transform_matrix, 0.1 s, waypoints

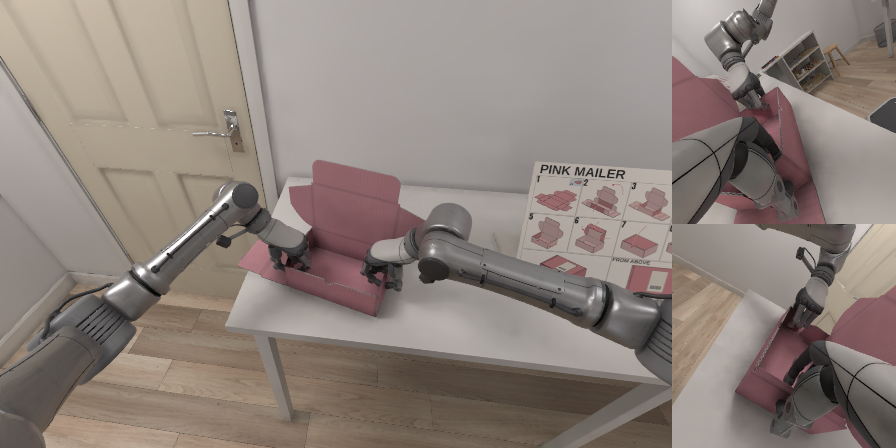R 597 -34 43, 0 -5 -100, 34 94 -4, 1, tips 17 36 121, 21 57 120, 7 49 64, -11 47 60. L 621 180 27, 0 -10 -100, 8 99 -10, 8, tips 16 -29 122, 19 -60 124, 7 -48 79, -11 -43 71. Base. Camera 135 12 644, 73 10 -67, 13 -99 0
right matrix: -0.942 0.336 -0.002 0.597 0.336 0.941 -0.046 -0.034 -0.013 -0.044 -0.999 0.043; gripper: 0.001; thumb: 0.017 0.036 0.121; index: 0.021 0.057 0.120; middle: 0.007 0.049 0.064; ring: -0.011 0.047 0.060
left matrix: -0.997 0.075 -0.003 0.621 0.075 0.992 -0.097 0.180 -0.004 -0.097 -0.995 0.027; gripper: 0.008; thumb: 0.016 -0.029 0.122; index: 0.019 -0.060 0.124; middle: 0.007 -0.048 0.079; ring: -0.011 -0.043 0.071
base: 0.000 0.000 0.000

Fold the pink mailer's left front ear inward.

right matrix: -0.940 0.341 -0.015 0.596 0.342 0.939 -0.033 -0.035 0.003 -0.036 -0.999 0.030; gripper: 0.000; thumb: 0.019 0.056 0.114; index: 0.022 0.048 0.114; middle: 0.007 0.049 0.069; ring: -0.011 0.047 0.061
left matrix: -0.998 0.067 -0.009 0.622 0.067 0.993 -0.093 0.179 0.003 -0.094 -0.996 0.024; gripper: 0.000; thumb: 0.017 -0.039 0.120; index: 0.021 -0.052 0.120; middle: 0.007 -0.047 0.078; ring: -0.011 -0.043 0.069
